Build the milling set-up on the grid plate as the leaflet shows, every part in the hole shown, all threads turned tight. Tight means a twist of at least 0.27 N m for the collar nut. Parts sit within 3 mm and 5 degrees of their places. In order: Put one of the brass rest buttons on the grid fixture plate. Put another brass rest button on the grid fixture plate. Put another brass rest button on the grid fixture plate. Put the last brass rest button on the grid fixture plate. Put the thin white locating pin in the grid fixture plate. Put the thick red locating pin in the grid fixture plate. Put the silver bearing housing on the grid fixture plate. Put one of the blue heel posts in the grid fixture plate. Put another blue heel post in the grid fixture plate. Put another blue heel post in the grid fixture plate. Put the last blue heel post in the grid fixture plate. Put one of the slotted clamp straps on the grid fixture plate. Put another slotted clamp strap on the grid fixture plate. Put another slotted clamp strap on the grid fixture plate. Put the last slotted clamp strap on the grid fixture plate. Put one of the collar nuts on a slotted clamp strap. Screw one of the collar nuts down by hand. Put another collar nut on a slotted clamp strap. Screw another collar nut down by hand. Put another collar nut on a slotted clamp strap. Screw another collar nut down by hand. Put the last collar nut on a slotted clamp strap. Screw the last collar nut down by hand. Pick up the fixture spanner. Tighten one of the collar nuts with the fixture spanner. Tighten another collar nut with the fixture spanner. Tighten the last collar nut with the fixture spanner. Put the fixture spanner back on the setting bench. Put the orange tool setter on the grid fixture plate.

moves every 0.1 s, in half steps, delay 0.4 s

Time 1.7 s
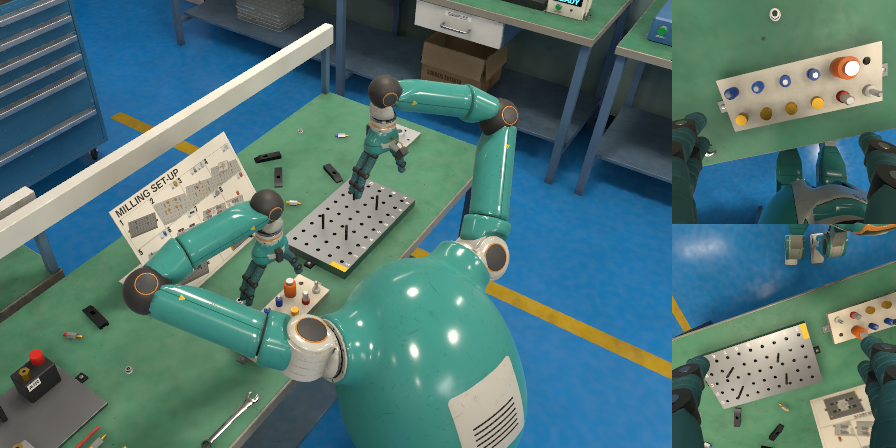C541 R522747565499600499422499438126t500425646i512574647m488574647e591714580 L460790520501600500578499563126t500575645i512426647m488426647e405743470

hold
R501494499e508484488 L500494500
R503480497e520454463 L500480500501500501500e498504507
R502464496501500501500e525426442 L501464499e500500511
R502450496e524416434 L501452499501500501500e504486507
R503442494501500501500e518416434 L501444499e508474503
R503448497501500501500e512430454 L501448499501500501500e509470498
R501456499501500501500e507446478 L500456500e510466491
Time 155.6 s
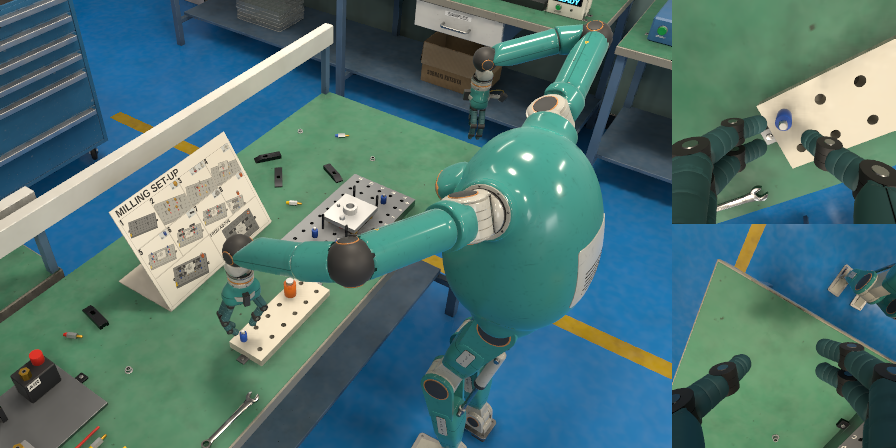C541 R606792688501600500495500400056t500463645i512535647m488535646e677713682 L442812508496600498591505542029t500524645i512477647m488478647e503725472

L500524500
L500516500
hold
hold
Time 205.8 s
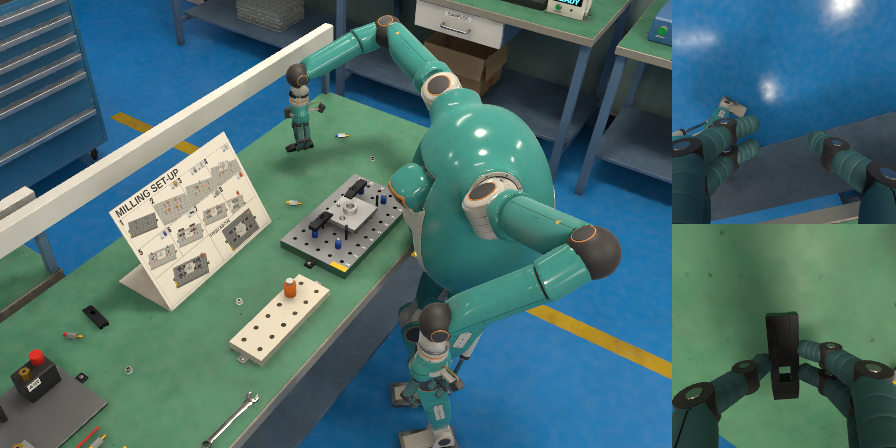C541 R473808691502600496532496405020t500482645i512518646m488518646e539725718 L543801451500600500417500444041t500530645i512471647m488471646e607704457

R567464473
R551474479
R526484490
hold
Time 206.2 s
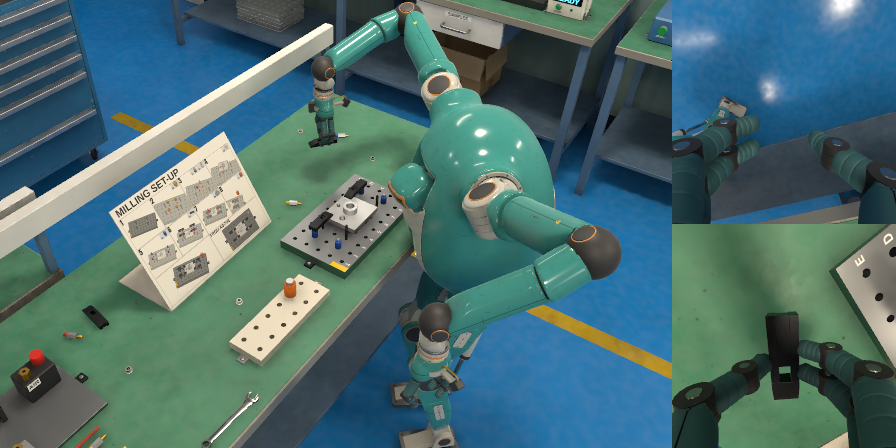C541 R492798684501600496532496405020t500482645i512518646m488518646e553717721 L543801451500600500417500444041t500530645i512471647m488471646e607704457

hold
R498500499
B500500499
B498500494
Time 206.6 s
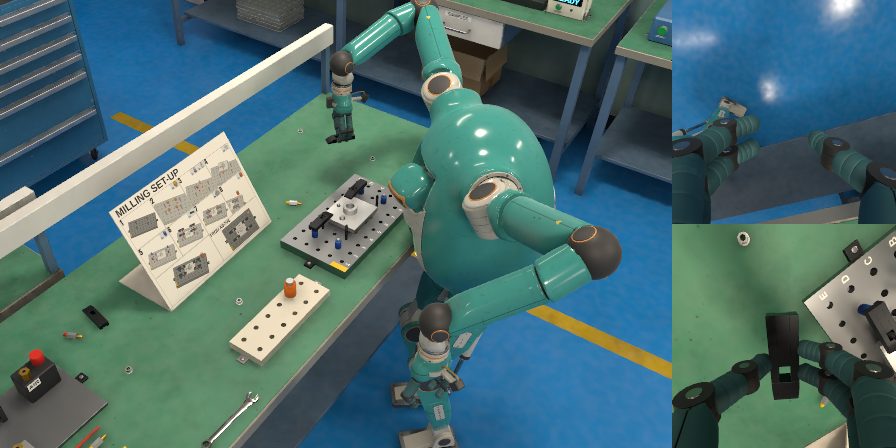C541 R503792679501600496532496405020t500482645i512518646m488518646e562712721 L543801451500600500417500444041t500530645i512471647m488471646e607704457

B495502483
B491504471
B487505459
B485506449
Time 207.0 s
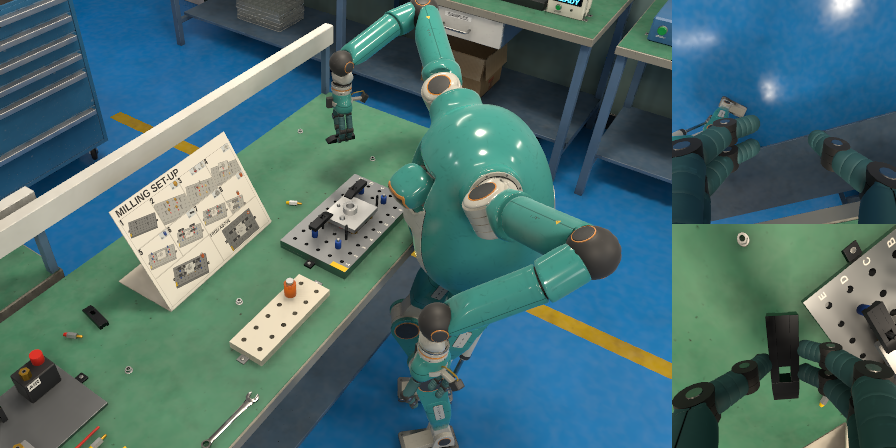C541 R503792679502600496532495405020t500482645i512518646m488518646e562712721 L542801451500600500417500444041t500530645i512471647m488471646e607704457

B483507441
B480508434
B479509429
B478510426
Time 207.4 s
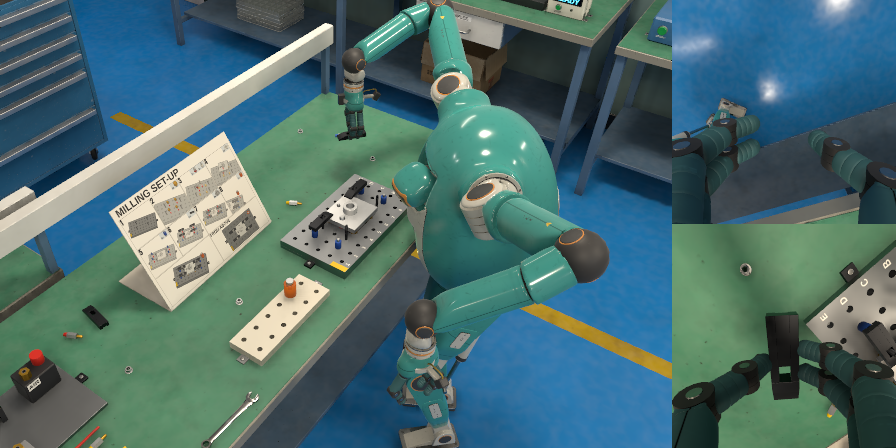C541 R515792684502600496524495403020t500482645i512518646m488518646e577712721 L535801453500600500413500451041t500530645i512471647m488471646e600704454

B478510424
B478510425
B479509428
B480508434
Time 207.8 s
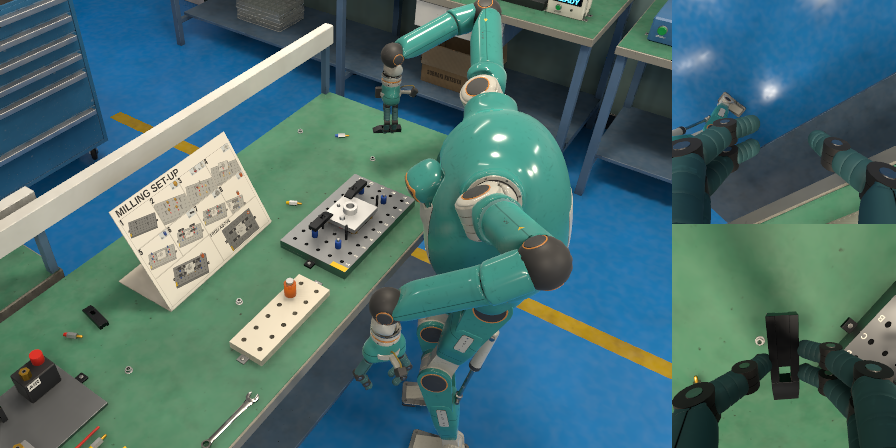C541 R544793693501600495505495400020t500482645i512518646m488518646e612712716 L518801462500600500405500469041t500530645i512471647m488471646e582704450

B482508440
B485507448
B488505458
B491503469
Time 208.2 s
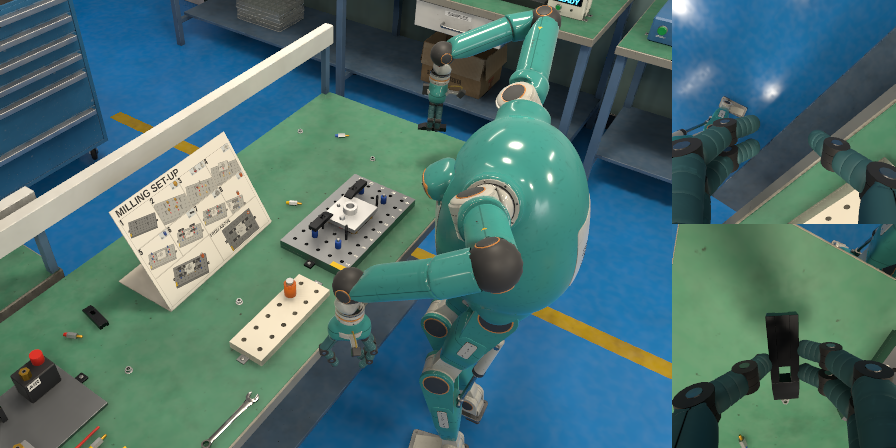C541 R580792694499600495481495402020t500482645i512518646m488518646e652712701 L501801476500600500400500492041t500530645i512471647m488471646e560704450

B494502481
B498501492
hold
hold
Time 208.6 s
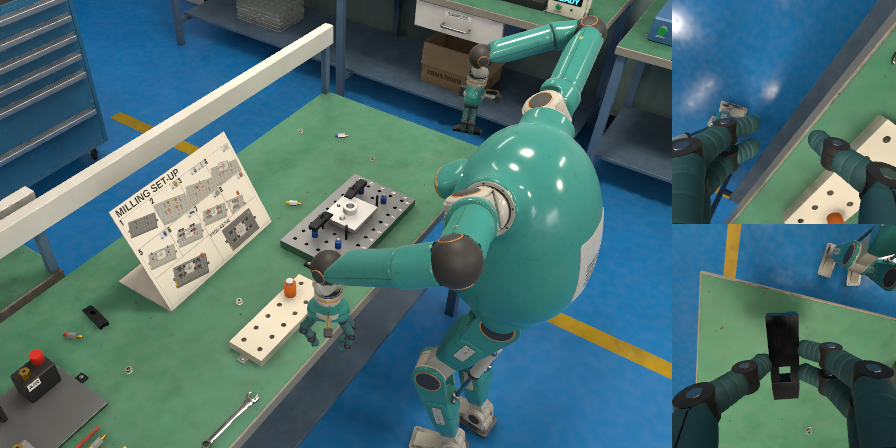C541 R605792690499600496466495406020t500482645i512518646m488518646e676712686 L492802487500600500400500508041t500530645i512471647m488471646e545704452

hold
hold
hold
hold
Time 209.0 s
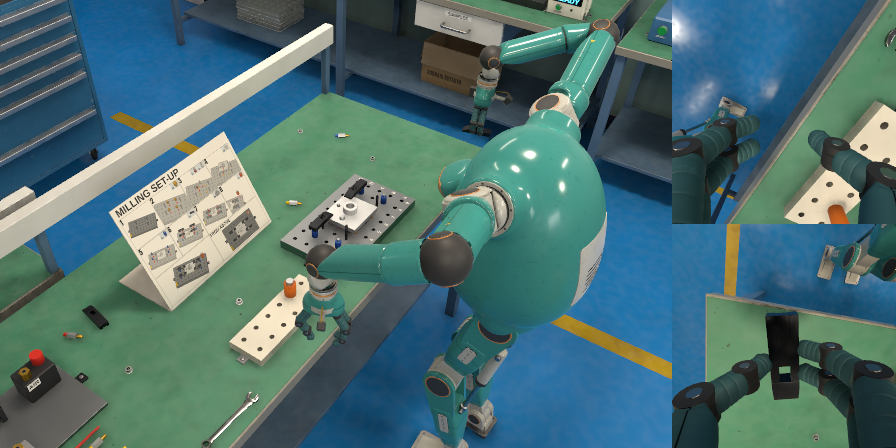C541 R610792689499600496462495407020t500482645i512518646m488518646e681712682 L490801491500600500401500512041t500530645i512471647m488471646e542704453

hold
R478492484502490501500
R454494466502478501500
R436502453501470502500
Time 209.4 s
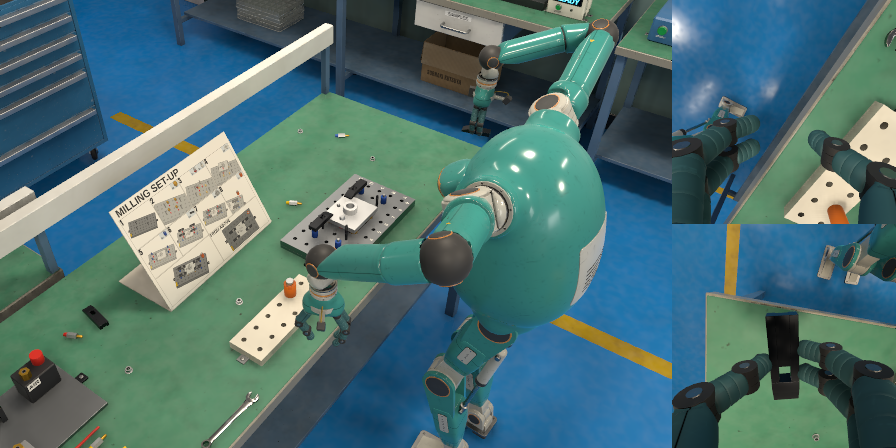C541 R610792689499600496462495407020t500482645i512518646m488518646e681712682 L490801491500600500401500512041t500530645i512471647m488471646e542704453

R426508447500464500500
R425510445502462499500
R424510443502464499500
R424508443500464500500
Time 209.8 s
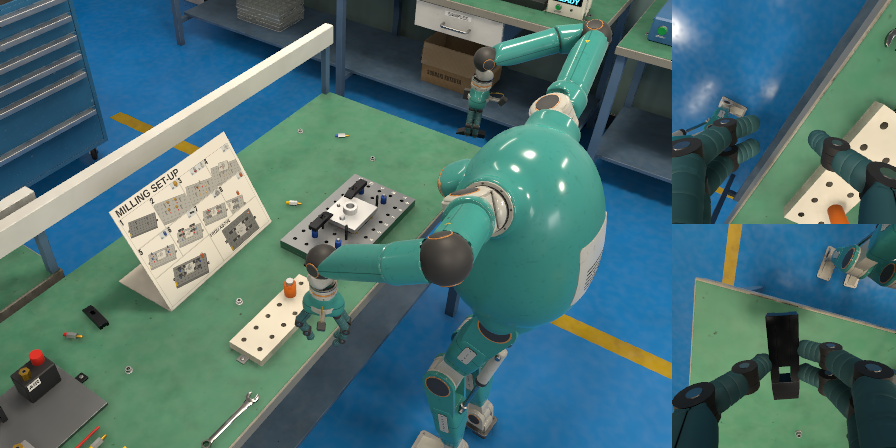C541 R603792684498600497473496404020t500482645i512518646m488518646e678714685 L490801491500600500401500512041t500530645i512471647m488471646e542704453

R423508444501462502500e397530525
R423508444501462502500
R424508443500464500500
R424508443500464500500
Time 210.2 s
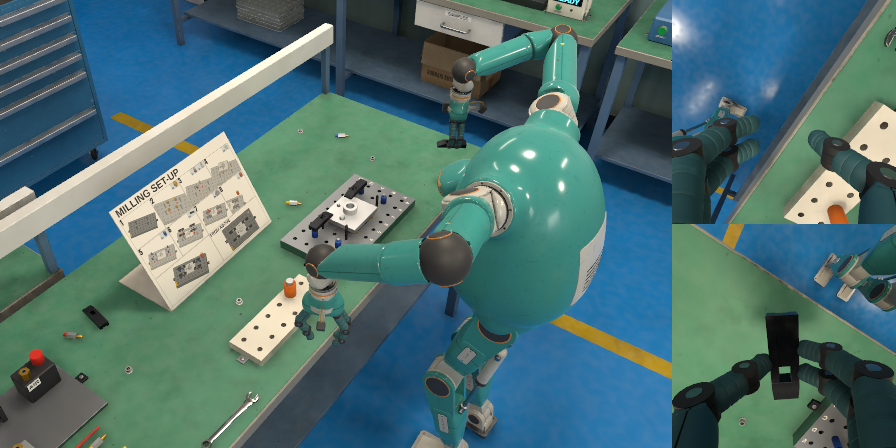C541 R586794672500600497501497400020t500482645i512518646m488518646e659722695 L490801491500600500401500512041t500530645i512471647m488471646e542704453

R424510443502464499500
R423508446502464499500
R425508445500462500500e401514476
R424508443501462502500e407510468
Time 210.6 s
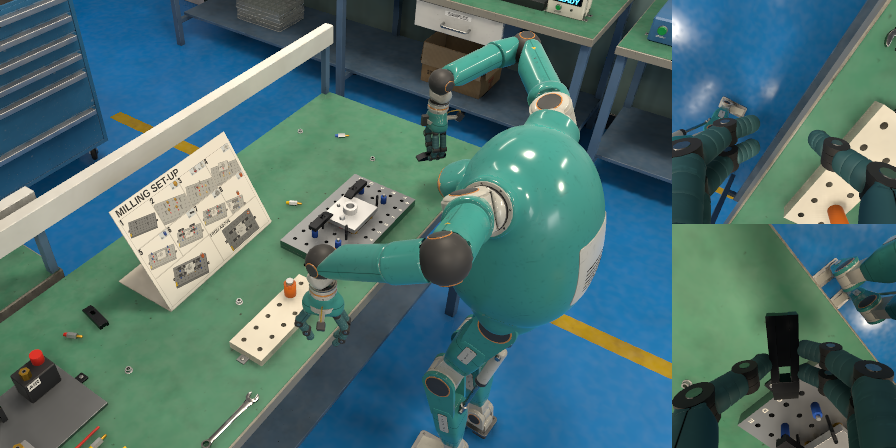C541 R569796659500600497529497404020t500482645i512518646m488518646e636730699 L490801491500600500401500512041t500530645i512471647m488471646e542704453

R424510443501464502500e409514461
R425510445500464500500e413514455
R426514447500464500500e419514453
R439514456501470502500
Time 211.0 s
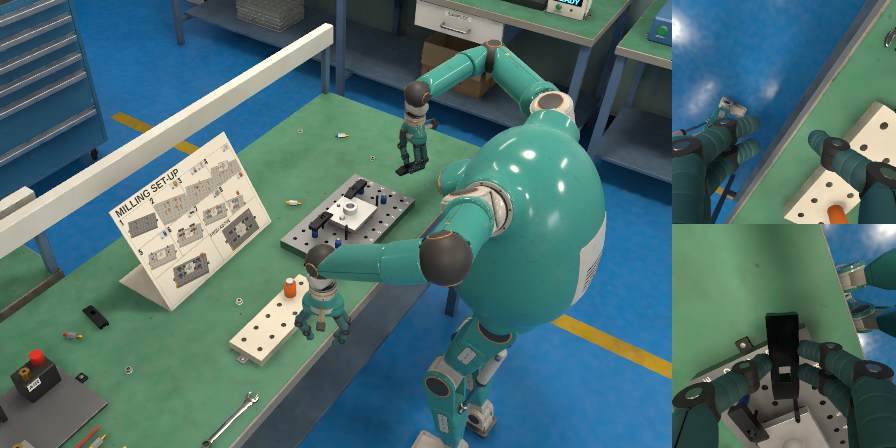C541 R552799647502600498555497417020t500482645i512518646m488518646e612735696 L489802491500600500401500512041t500530645i512471647m488471646e542704453

R457518467501480502500
R476510484498490501500
R493502496498496501500
hold
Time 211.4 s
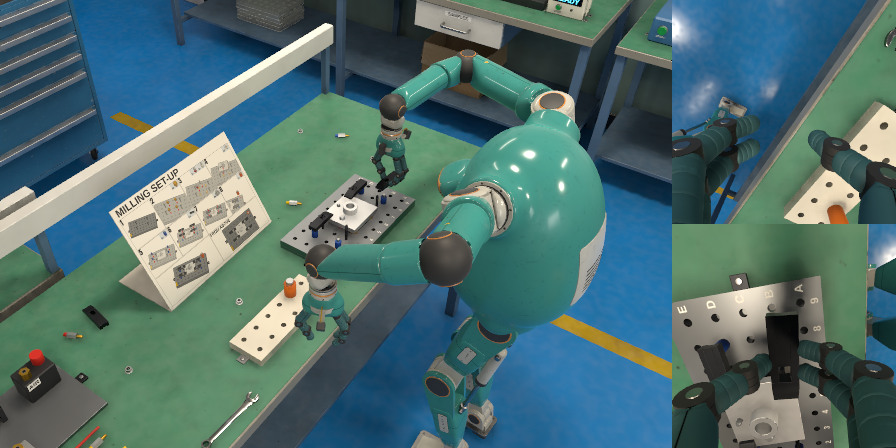C541 R535802635503600498576497435020t500482645i512518646m488518646e592738686 L489802491500600500401500512041t500530645i512471647m488471646e542704453

hold
hold
hold
R500500500
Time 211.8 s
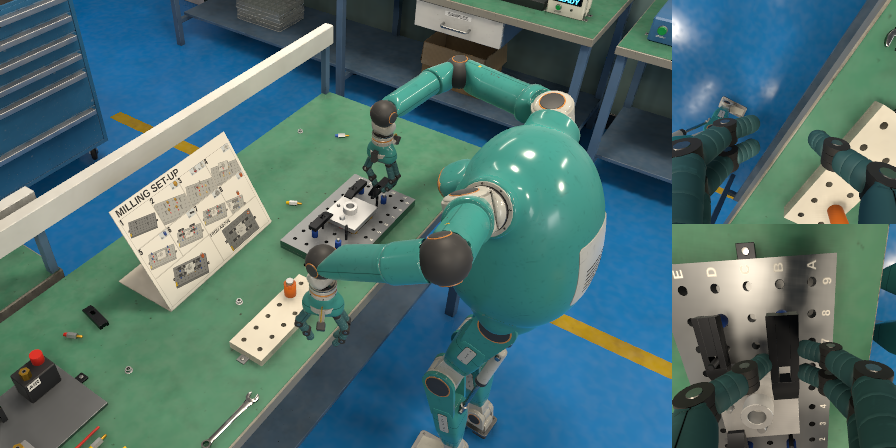C541 R531804632503600498581497441020t500482645i512518646m488518646e586740681 L490801491500600500401500512041t500530645i512471647m488471646e542704453

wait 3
R498500499
R496504495500498500500
R496506493
R499506496502498499500
R500506500
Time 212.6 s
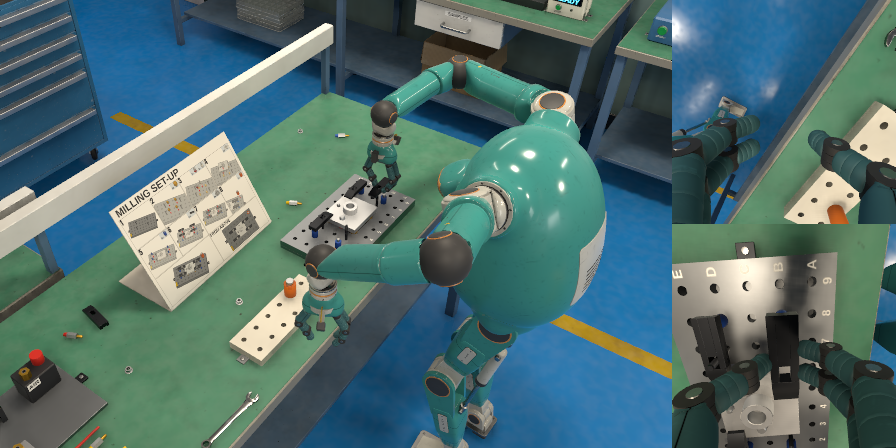C541 R531804632502600498580497441020t500482645i512518646m488518646e586740681 L489801491500600500401500512041t500530645i512471647m488471646e542704453

R500506500
R500506500
R500506500
R500506500
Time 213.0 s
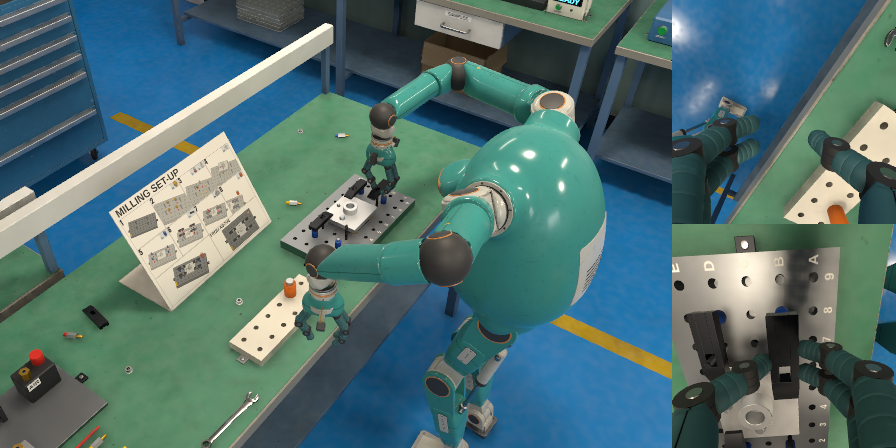C541 R530805631503600498581497442020t500482645i512518646m488518646e585741680 L489801491500600500401500512041t500530645i512471647m488471646e542704453

R500504500
R500502500
R500504500
R500506500
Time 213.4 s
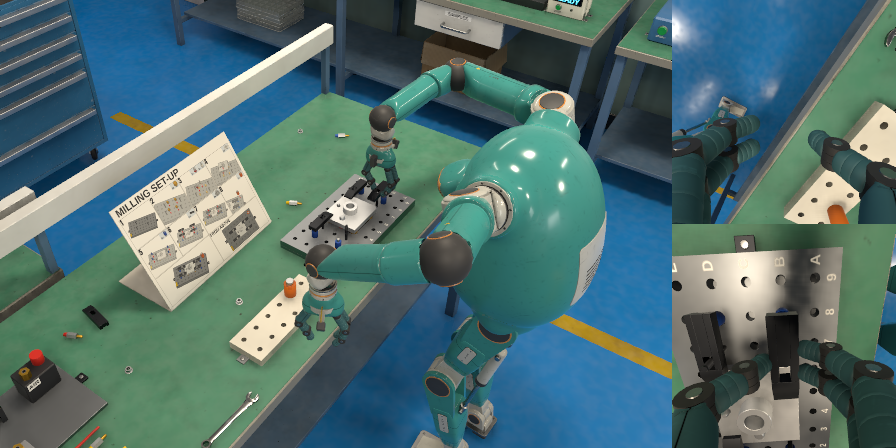C541 R530807631503600499581497442020t500482645i512518646m488518646e585741680 L490801491500600500401500512041t500530645i512471647m488471646e542704453

R500508500
R500508500
R500508500
R500510500
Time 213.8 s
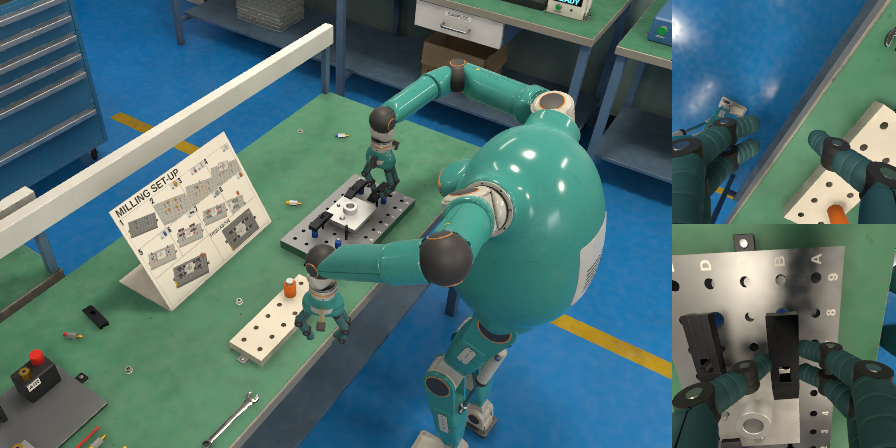C541 R530808631503600499581497442020t500482645i512518646m488518646e585742680 L490801491500600500401500512041t500530645i512471647m488471646e542704453

R500510500
R500508500
R500508500
R500508500t500514495m500487496
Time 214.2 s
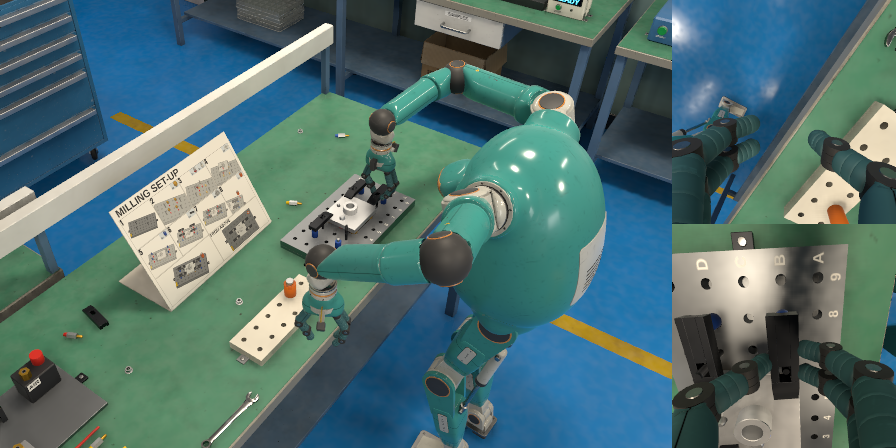C541 R530810631503600499581497442020t500482645i512518646m488518646e585743680 L490801491500600500401500512041t500530645i512471647m488471646e542704453

R500506500
hold
R500502500
R500502500
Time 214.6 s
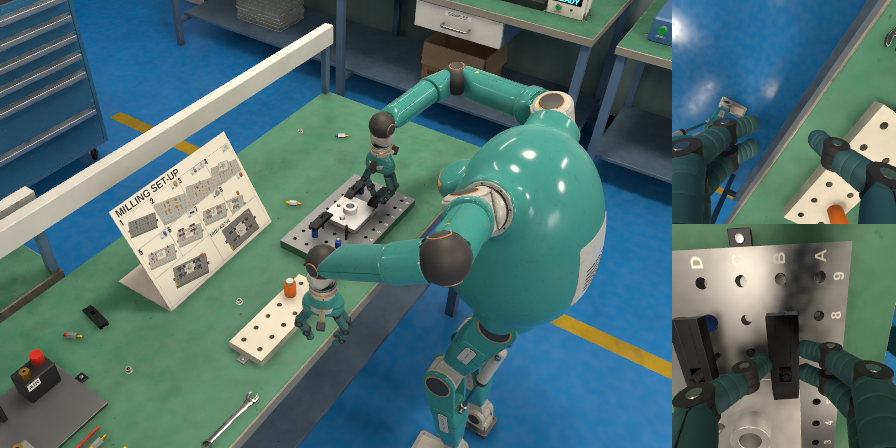C541 R530812631503600499581497442020t500482645i512518646m488518646e585745680 L489801491500600500401500512041t500530645i512471647m488471646e542704453

R500502500
R500502500
R500504500
hold
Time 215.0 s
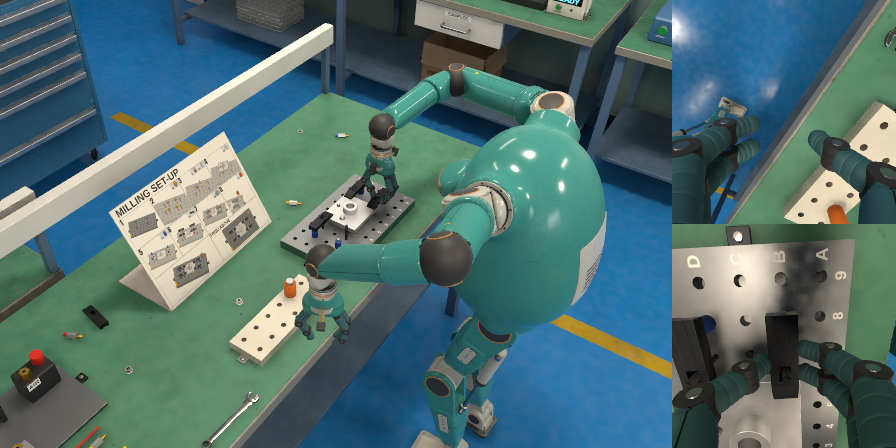C541 R530813631503600499581497442020t500481645i512518646m488518646e585745680 L490801491500600500401500512041t500530645i512471647m488471646e542704453

R500494500
R500492500
hold
hold
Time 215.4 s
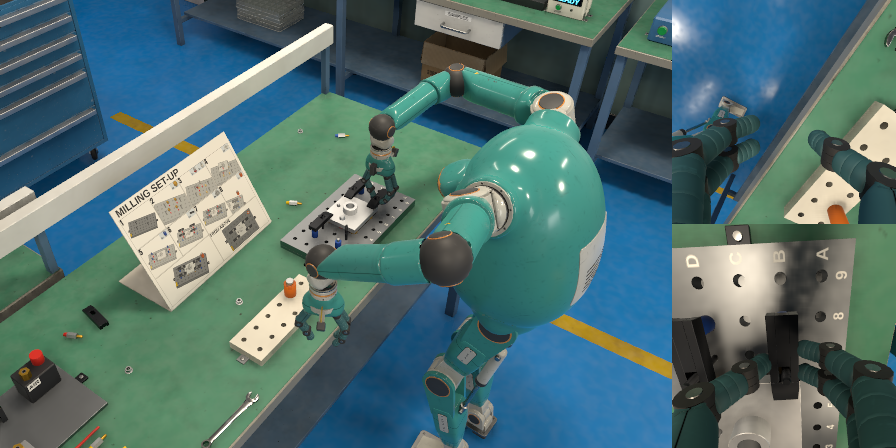C541 R530814631503600499581497442020t500481645i512518646m488518646e585745680 L490801491500600500401500512041t500530645i512471647m488471646e542704453

hold
hold
R500494500t500510496i500492497m500492497
Rt500502499i500498499m500498499
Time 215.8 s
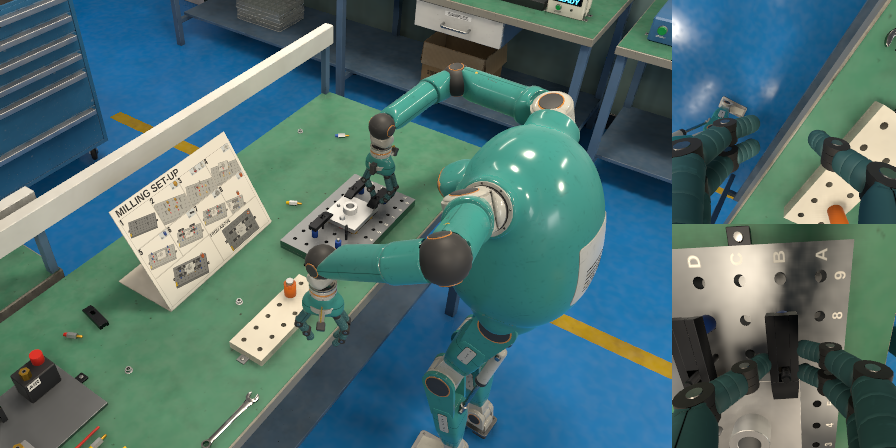C541 R530813631503600499581497442020t500481645i512518646m488518646e585745680 L490801491500600500401500512041t500530645i512471647m488471646e542704453

R500496500t500499500i500501500m500501500
Rt500498500i500502500m500502500
Rt500497500i500504500m500503500
Rt500495500i500505500m500506500
Rt500492500i500508500m500509500
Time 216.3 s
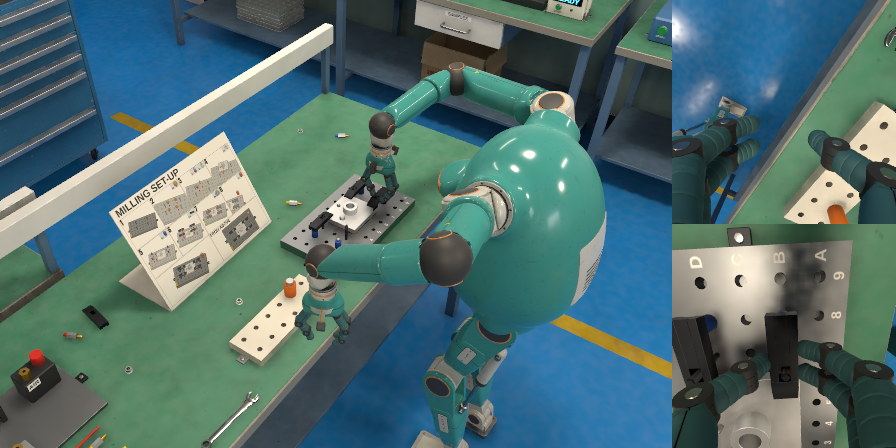C541 R530812631503600499581497442022t500480645i512519646m488519647e585745680 L489801491500600500401500512041t500530645i512471647m488471646e542704453

Rt500493500m500507500
hold
hold
hold
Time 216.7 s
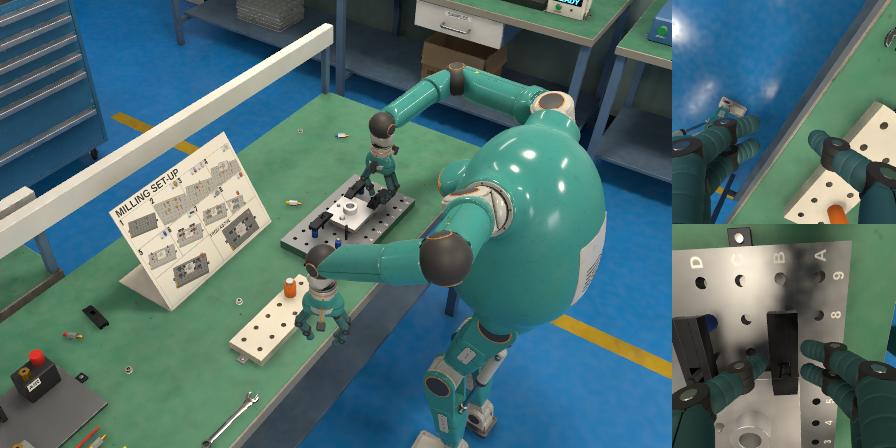C541 R530812631503600499581497442030t500476646i512523646m488523647e585744680 L490801491500600500401500512041t500530645i512471647m488471646e542704453

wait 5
R502472499
R509446503
R537450526
R567472549
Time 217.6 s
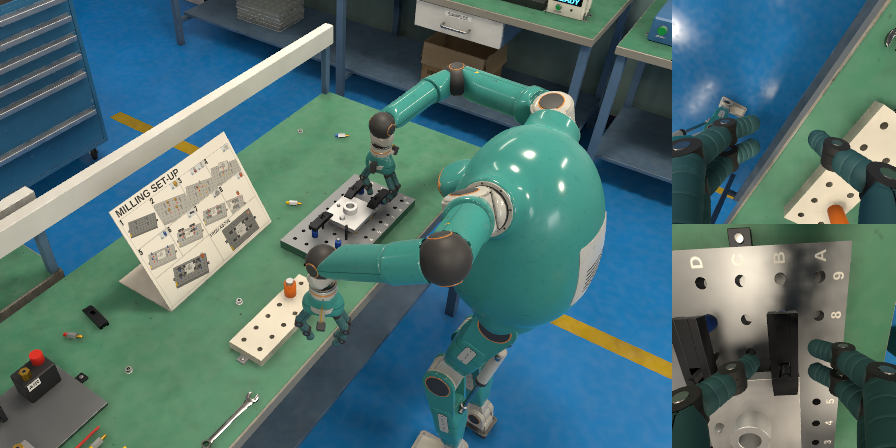C541 R530812631503600499581497442042t500470646i512528646m488529647e585744680 L490801491500600500401500512041t500530645i512471647m488471646e542704453

R581482559498500501500
R586488562
R583488561500502500500
R582488559e598474535
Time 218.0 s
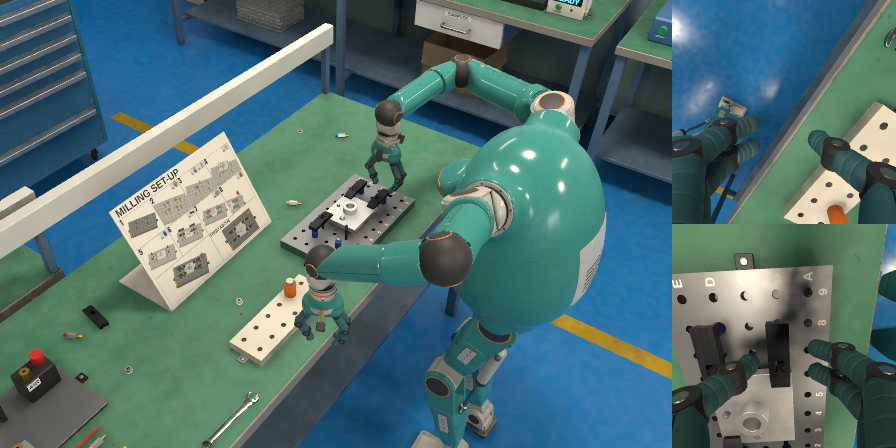C541 R536803635502600499581498442042t500470646i512528646m488529647e589740683 L489802490500600500401500512041t500530645i512471647m488471646e542704453

R583488561502500499500
R584490563
R581490561500500500500
R581488561
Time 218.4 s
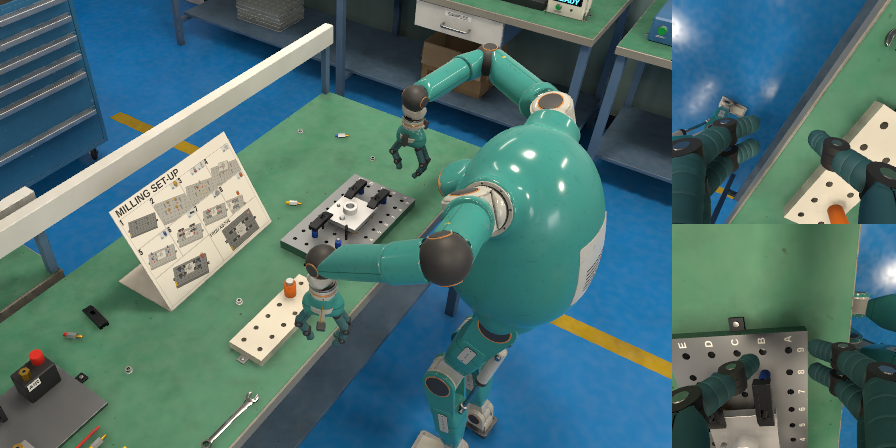C541 R555800648501600498581498441042t500470646i512528646m488529647e609737695 L490801491500600500401500512041t500530645i512471647m488471646e542704453

R583488561500500500500
R581490561
R581490561500502500500
R581488561
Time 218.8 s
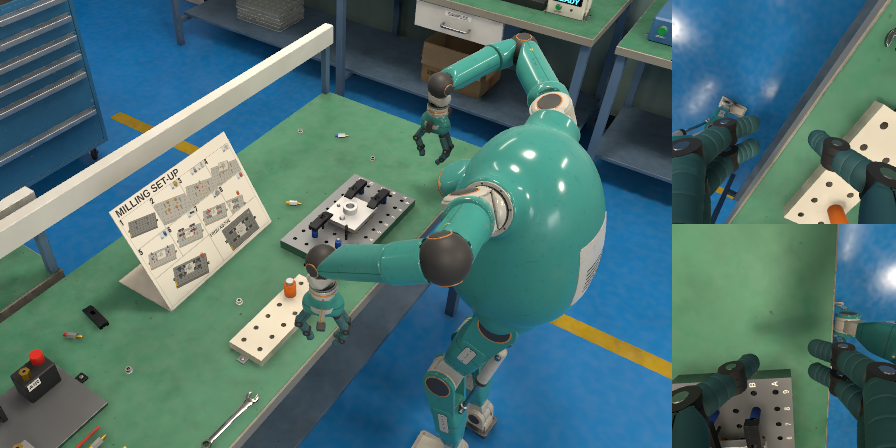C541 R573797662501600499581499441042t500470646i512528646m488529647e634731699 L490801491500600500401500512041t500530645i512471647m488471646e542704453

R583488561502500501500
R581488559
R567490551
R551494539
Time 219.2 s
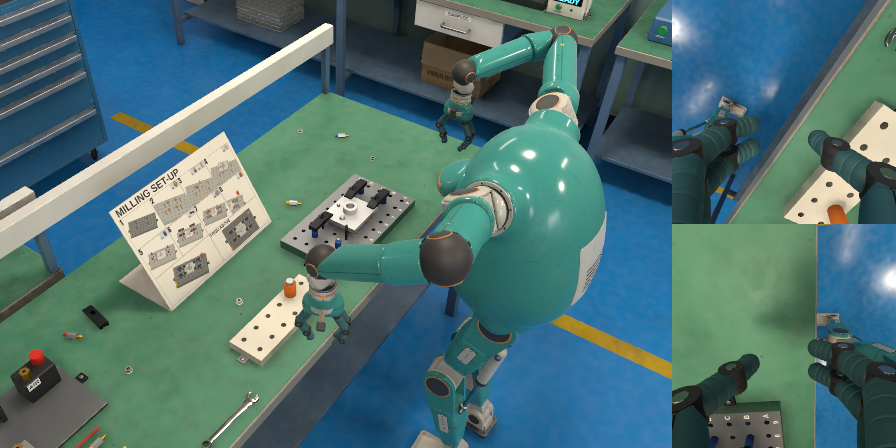C541 R591795676500600499580499441042t500470646i512528646m488529647e660723695 L490801491500600500401500512041t500530645i512471647m488471646e542704453

R527498521
hold
hold
R498498501
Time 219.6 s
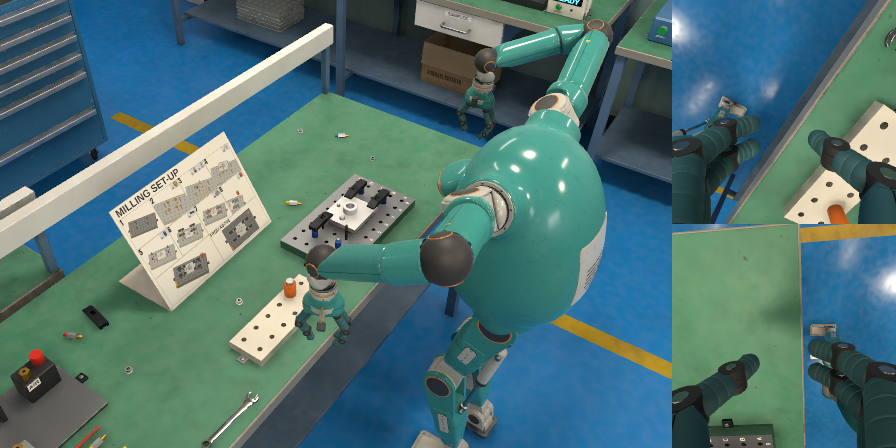C541 R608793688499600500581500441042t500470646i512528646m488529647e678713685 L490801491500600500401500512041t500530645i512471647m488471646e542704453

hold
R500500500 B500502499
B500504497
B500508495
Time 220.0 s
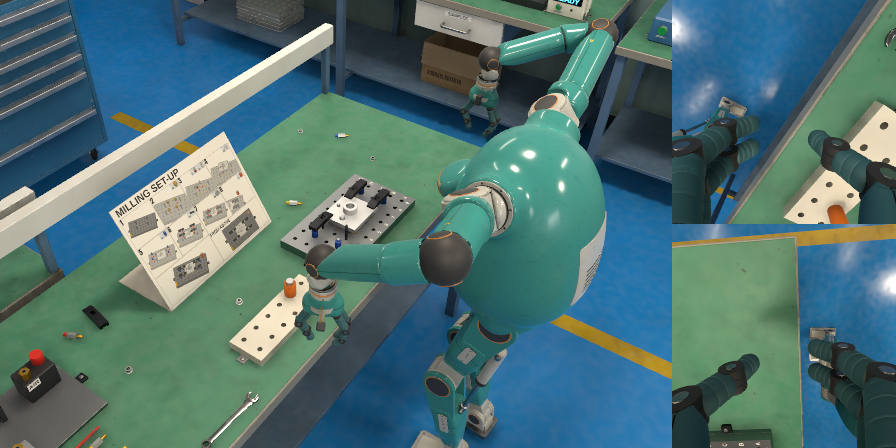C541 R610792689500600500581500441042t500470646i512528646m488529647e681712682 L489802491500600500401500512041t500530645i512471647m488471646e542704453

B500511493
B500514490
B500517488
B500520487
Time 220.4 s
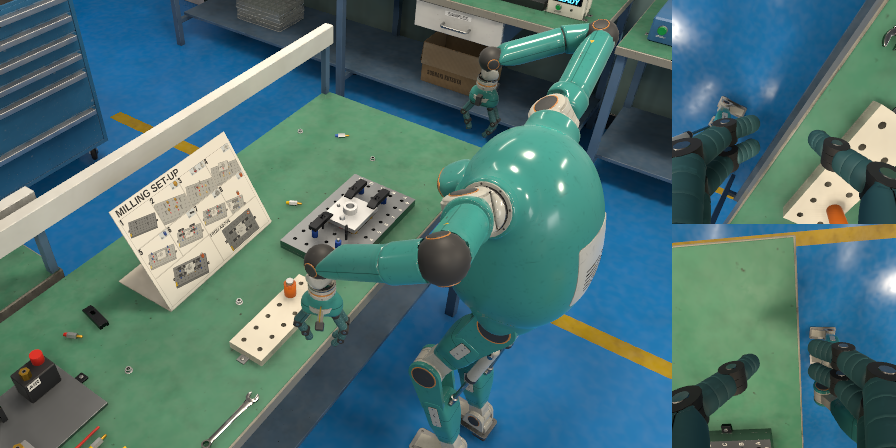C541 R610792688500600500580500440042t500470646i512528646m488529647e681712681 L488801490500600500401500512041t500530645i512471647m488471646e541704453

B500523485
B500525483
B500527481
B500529480
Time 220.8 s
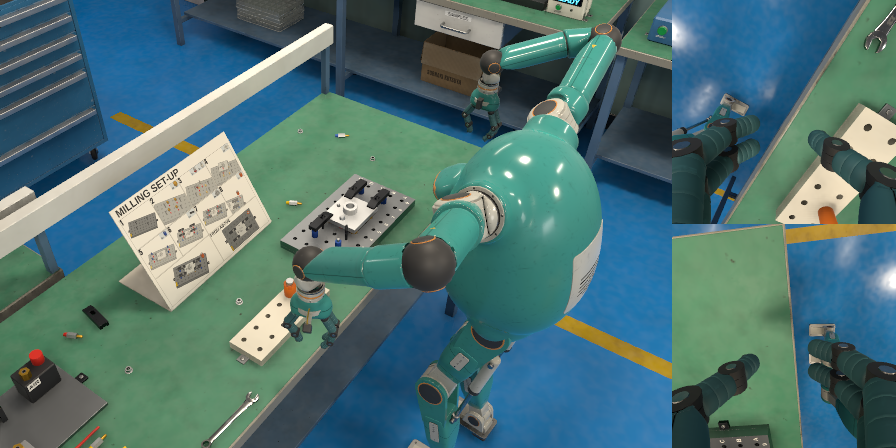C541 R610792683500600500578500438042t500470646i512528646m488529647e681712674 L482801489500600500401500515041t500530645i512471647m488471646e534704450

B500532479
B501534478
B501535476
B501536475
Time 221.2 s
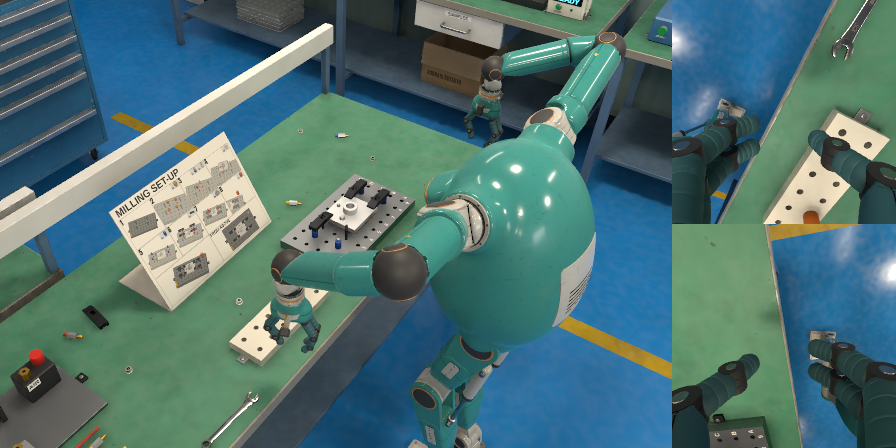C541 R609792673500600500575500434042t500470646i512528646m488529647e680712661 L471801486500600500402500521041t500530645i512471647m488471646e522704445

B500537475
B500537475
B500538474
B501538474
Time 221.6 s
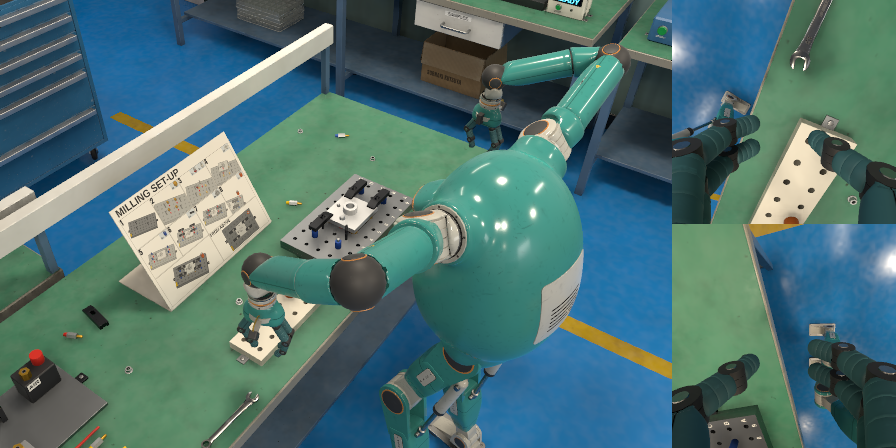C541 R607792661500600500570500428042t500470646i512528646m488529647e677712644 L456802484500600500404500528041t500530645i512471647m488471646e504704440

B501538474
B501538475
B500538475
B500536475
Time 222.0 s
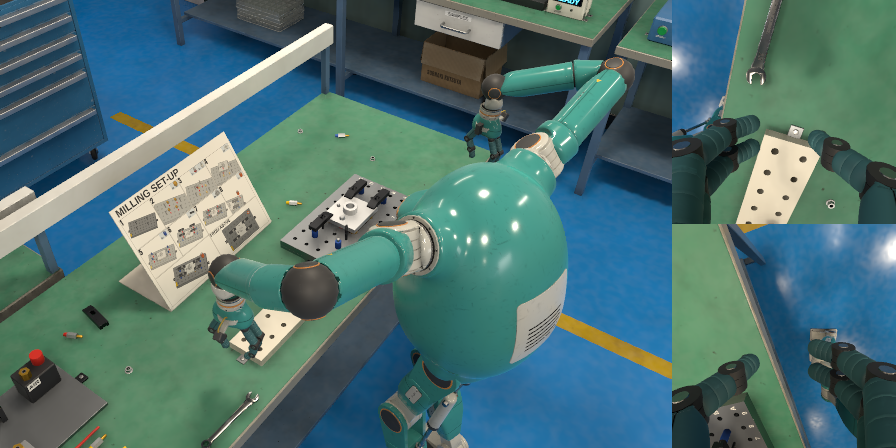C541 R605792647500600500564500423042t500470646i512528646m488529647e673712625 L440801483500600500406500535041t500530645i512471647m488471646e484704435

B500535476
B501534477
B501532478
B500530480
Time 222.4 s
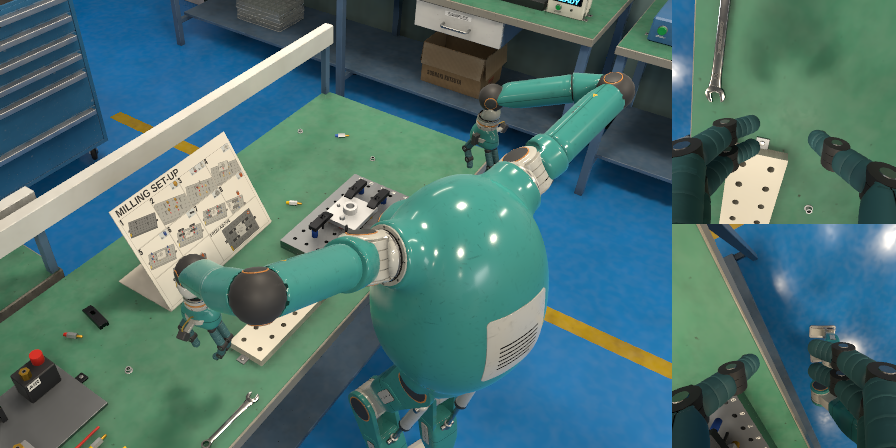C541 R600792634500600500558500418042t500470646i512528646m488529647e666712607 L423801483500600500409500542041t500530645i512471647m488471646e464704432

B500528481
B500526482
B500524484
B500521486
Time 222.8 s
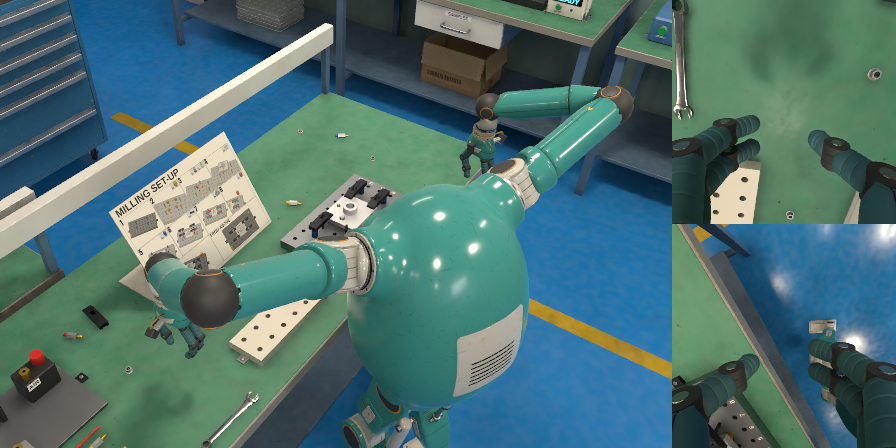C541 R596792622500600500552500414042t500470646i512528646m488529647e660712590 L409802485500600500413500549041t500530645i512471647m488471646e445704430

B500518488
B500515490
B500512492
B500509494
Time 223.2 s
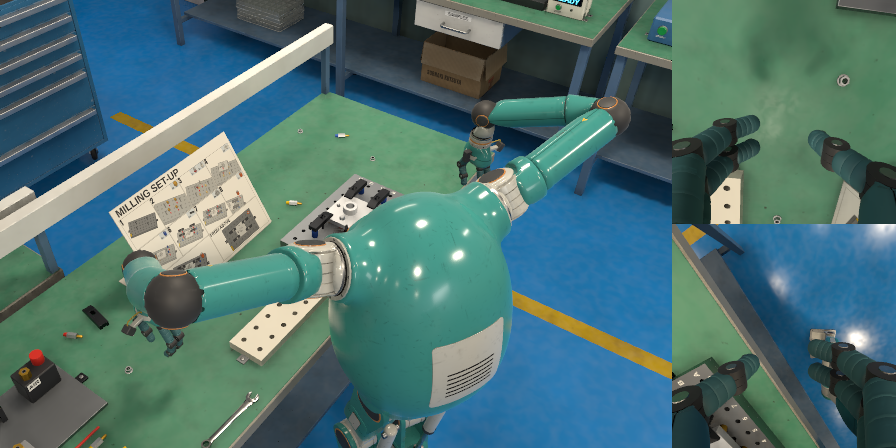C541 R592792614500600500547500412042t500470646i512528646m488529647e654712578 L398802486500600500415500553041t500530645i512471647m488471646e431704430

B500506496
B500503498
hold
hold
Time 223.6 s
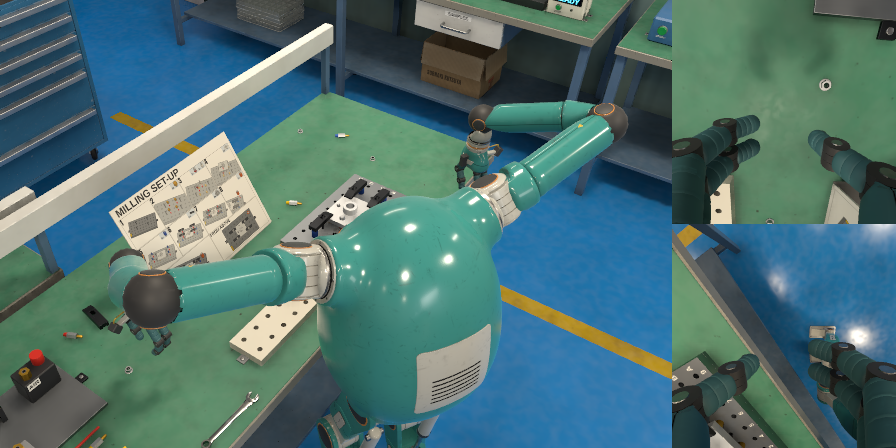C541 R590792609500600500545500410042t500470646i512528646m488529647e650712571 L392802487500600500417500556041t500530645i512471647m488471646e422704430

L484498518503484500500
L464504535503466500500
L448514550501454499500
L440520559501446499500
